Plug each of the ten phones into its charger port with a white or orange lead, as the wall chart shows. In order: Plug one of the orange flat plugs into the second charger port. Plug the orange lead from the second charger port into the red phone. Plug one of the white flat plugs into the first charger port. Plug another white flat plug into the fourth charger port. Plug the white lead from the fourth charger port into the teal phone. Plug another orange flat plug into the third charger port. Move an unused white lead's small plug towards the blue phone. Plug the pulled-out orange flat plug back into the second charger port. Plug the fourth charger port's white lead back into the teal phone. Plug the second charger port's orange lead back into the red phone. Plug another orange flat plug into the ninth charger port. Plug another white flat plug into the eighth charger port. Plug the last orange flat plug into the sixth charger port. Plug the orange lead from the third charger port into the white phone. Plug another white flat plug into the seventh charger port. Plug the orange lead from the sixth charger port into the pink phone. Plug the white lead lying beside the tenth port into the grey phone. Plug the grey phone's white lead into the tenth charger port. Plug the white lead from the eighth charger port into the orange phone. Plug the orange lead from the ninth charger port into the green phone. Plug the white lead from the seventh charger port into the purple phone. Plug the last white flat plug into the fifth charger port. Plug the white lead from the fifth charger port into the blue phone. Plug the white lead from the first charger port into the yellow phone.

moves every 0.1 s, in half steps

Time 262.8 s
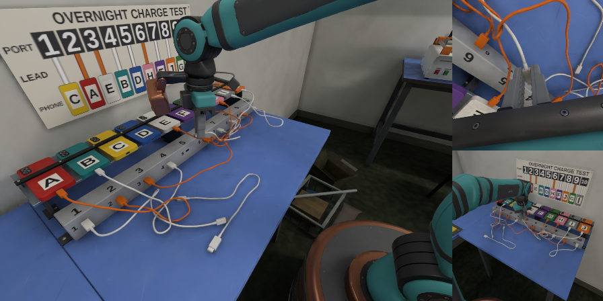C536 R483577368491600497535500406011

R499476531502538500500
R500484518502524500500
hold
hold
R502496500500502500500
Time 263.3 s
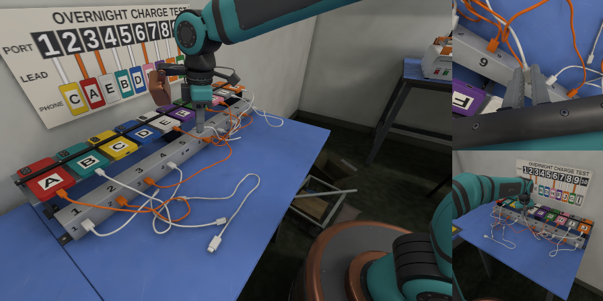C536 R483575371491600499522501403011

hold
hold
R503498507500510500500
R503500515500522500500
R503502525500534500500
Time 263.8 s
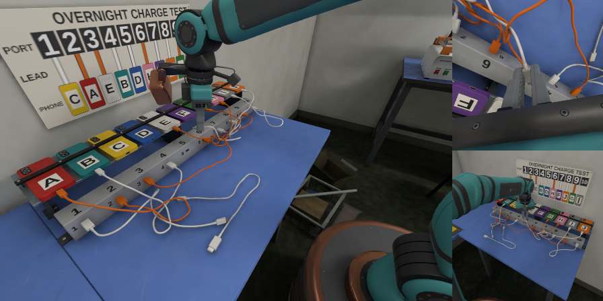C536 R483575373491600499516501401011

R501502531500542500500
R500502535502544500500
R502504535502546500500
R502504535502546500500
R502504535500548500500
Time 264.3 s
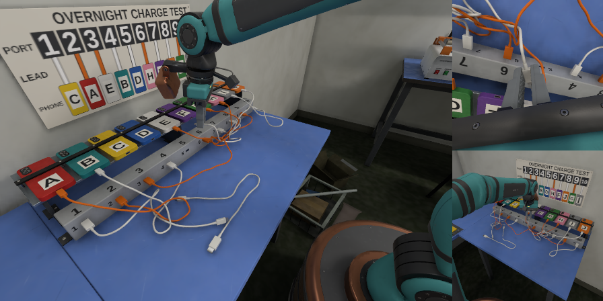C536 R483576379491600502487501401011

R500504535500548500500
R500504537500548500500
R498508536502546498500
R496510536502546498500
R492512537502546500500
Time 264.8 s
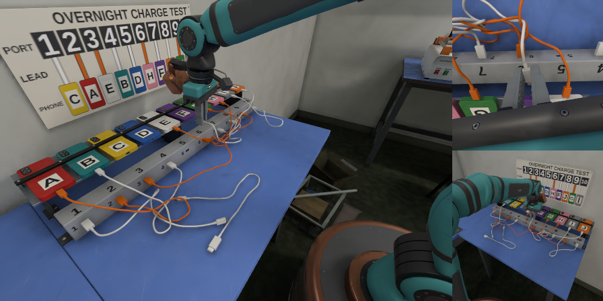C536 R482578387493600505457501410011

R488512536500542500500
R482508533500532500500
R479504528500520500500
R484502517
hold
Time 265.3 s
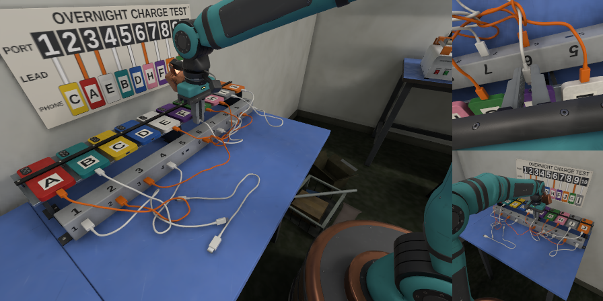C536 R479580392494600506442501418011

hold
R500496500
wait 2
R500498500
R495498503
R493498505500500498500
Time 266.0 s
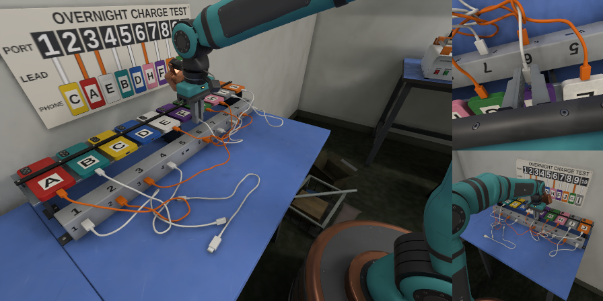C536 R478580393494600506442501419011

R490498508
R490498508
R488498508
R488498508
R486498507
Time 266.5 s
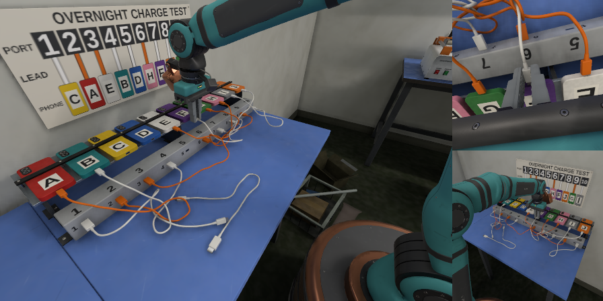C536 R477580394495600506442502419011

R486498509
hold
hold
hold
R495498503501500504510
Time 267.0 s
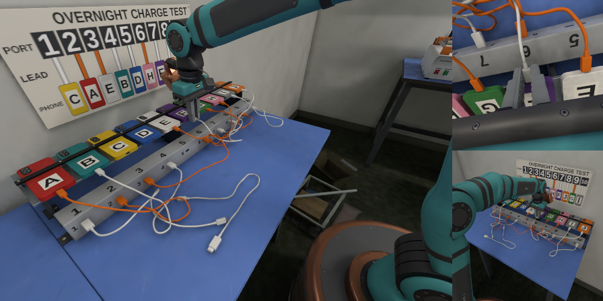C536 R476580395496600505442502419011

R498498502503500505505
R500498500
R507494495
R507478495
R507462487502494500509
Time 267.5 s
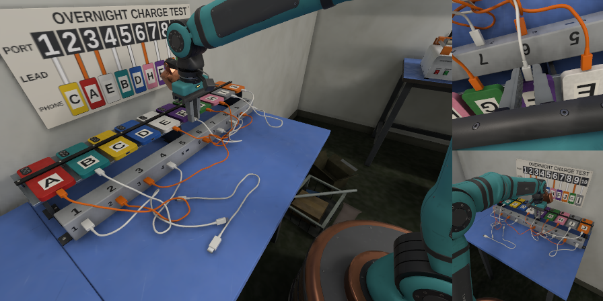C536 R475579395494600506442502419016

R512456457503478505500
R520466420504456509500
R531486380507432516500
R537504353505416522500
R541522335505408526500
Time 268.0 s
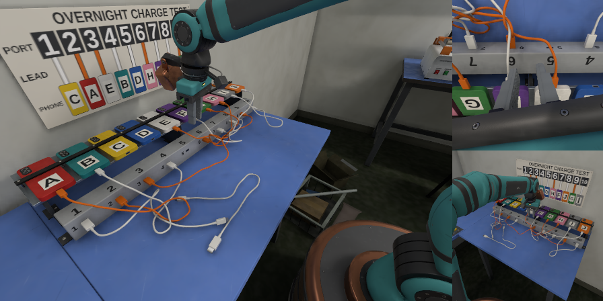C536 R479575381486599506467501406025

R542532329502404527500
R543538325498402526500
R544538321496400526500
R546538320492400525500
R548538320488400524500
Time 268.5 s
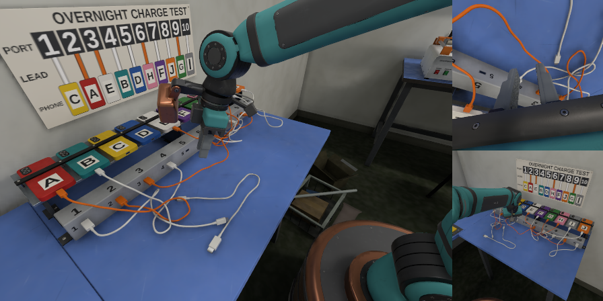C536 R486581348470595492530501405025

R550540321485402523500
R550538323481404520500
R547536336480412518500
R542534358480422514500
R533534397486444509500
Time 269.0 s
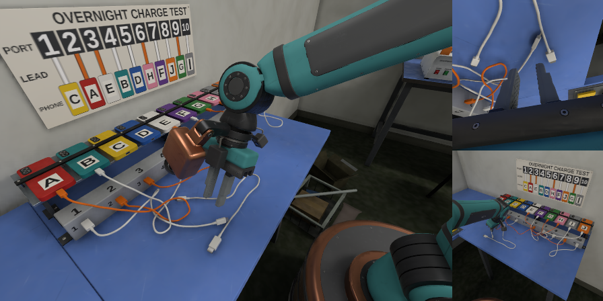C536 R495589316471589465579501438025

R523532433489462506500
R512522466
R506514483
hold
hold
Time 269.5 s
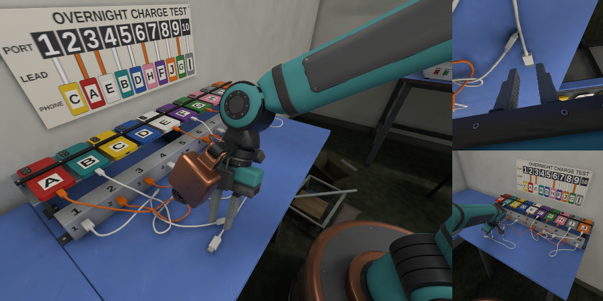C536 R498594308476587456588501452025

hold
R502498500
hold
hold
hold
R502498502
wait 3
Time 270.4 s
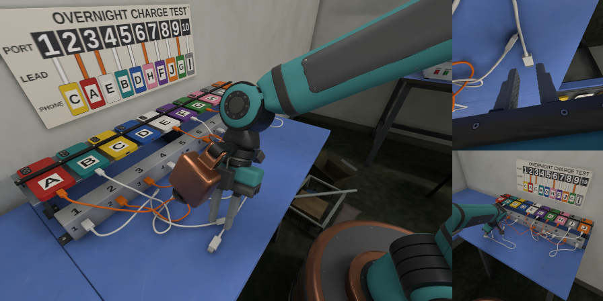C536 R498594308476587456588500452025

hold
R498510491502500498500
R495522485503502497500
R493534478505502497500
R491540477
R490536479
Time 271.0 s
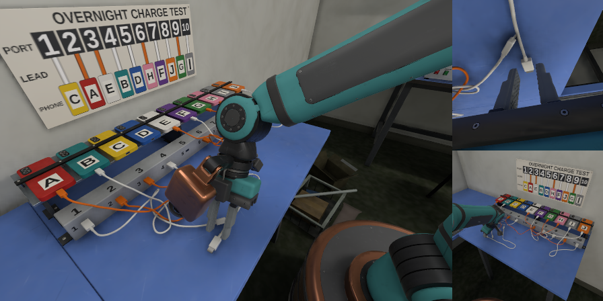C536 R496599305477588458587500451025

R492532482
R494522489
R499512494
hold
R502500498500502500475
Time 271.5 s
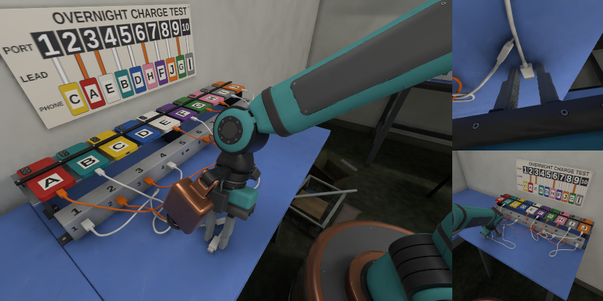C536 R495603304477588458587500451025

hold
hold
hold
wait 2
R505480505500510500500
R510462510500524500500
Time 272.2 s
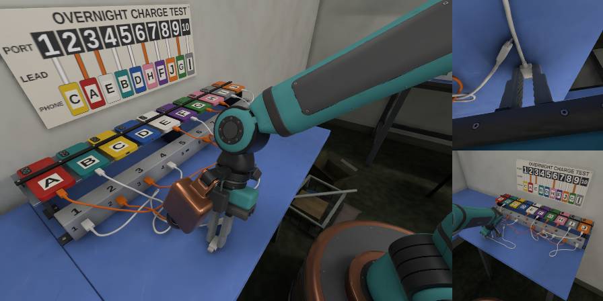C536 R496602304476588459586500449015

R519448527500544500500
R525444543502564500500
R531454562502578500500
R534466575502586500500
R539478582502590500500
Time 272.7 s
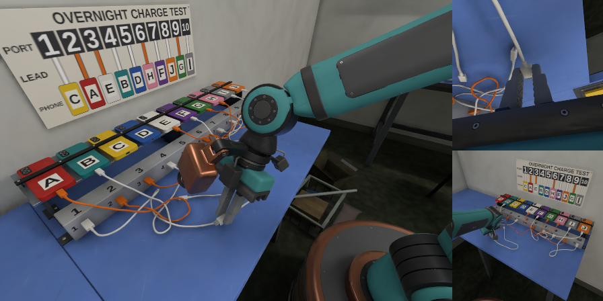C536 R500593313461588473557499418015

R540486587502592500500
R540488587502592500500
R540490587502592500500
R535490584502590500500
R531492581502588500500
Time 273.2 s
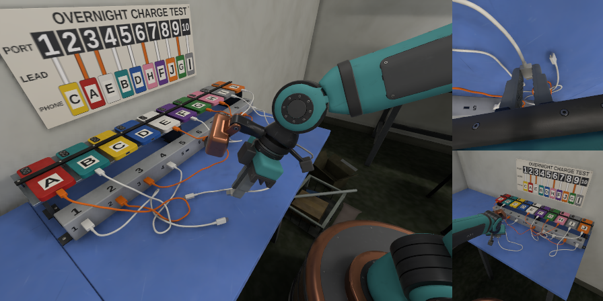C536 R507592329453588499501499400015

R526494576502586500500
R523496573502586500500
R521498570502586500500
R521498570502584500500
R522498568502582500500
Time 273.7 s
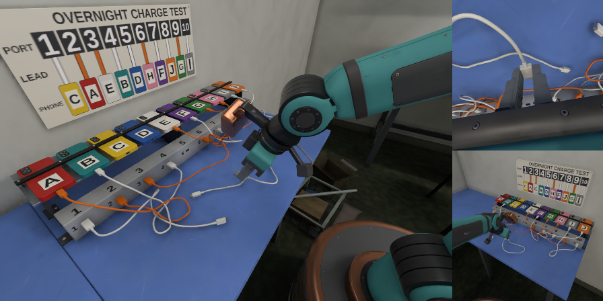C536 R512591343459588524448499415015

R521498564502578500500
R517498551502566498500
R514498540502550498500
R511498525502532498500
hold
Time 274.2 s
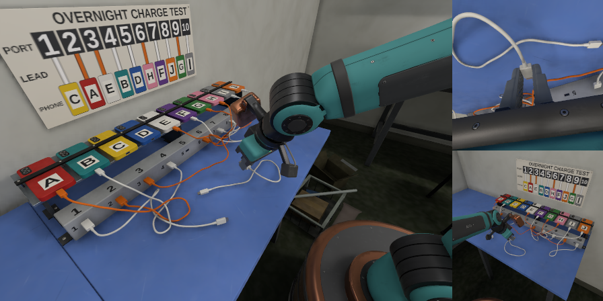C536 R514591351471588537421500439015

hold
hold
hold
hold
hold
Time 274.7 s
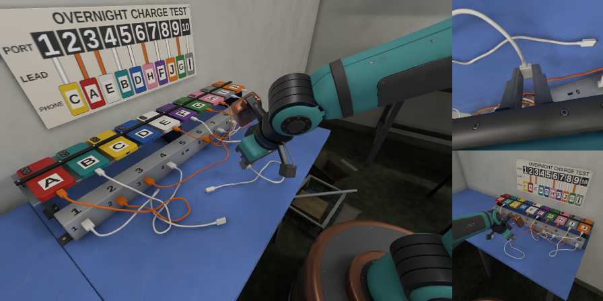C536 R515591352472588538420500441015

hold
hold
hold
hold
hold
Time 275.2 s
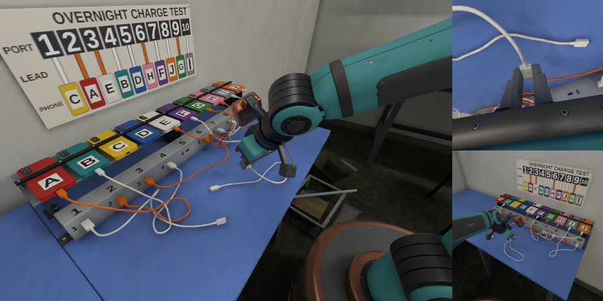C536 R514591352472588538420500441015

hold
hold
hold
hold
hold
